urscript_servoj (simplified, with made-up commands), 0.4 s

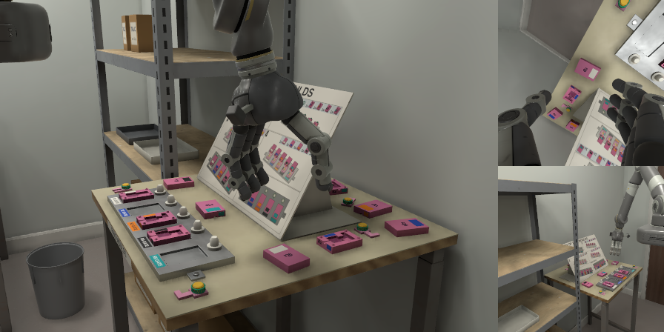R joints 48 43 21 127 78 -14 133, 479 -221 142, 23 -10 -97, -47 86 -21, 108, tips 0 -67 176, 30 64 178, 0 64 178, -30 64 178. Torso joints 981. Base. Camera 95 -827 376, 45 85 -28, 89 -46 0
servoj([0.8303, 0.7477, 0.3579, 2.2200, 1.3690, -0.2362, 2.3250])
rq_move(75)
set_thumb([0.000, -0.067, 0.176])
set_index([0.030, 0.064, 0.178])
set_middle([0.000, 0.064, 0.178])
set_ring([-0.030, 0.064, 0.178])
set_torso([0.981])
set_base([0.000, 0.000, 0.0000])

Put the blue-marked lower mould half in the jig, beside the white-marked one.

servoj([0.8723, 0.8214, 0.4053, 2.0769, 1.9754, -0.3142, 1.7886])
rq_move(74)
set_base([0.000, 0.000, 0.0001])
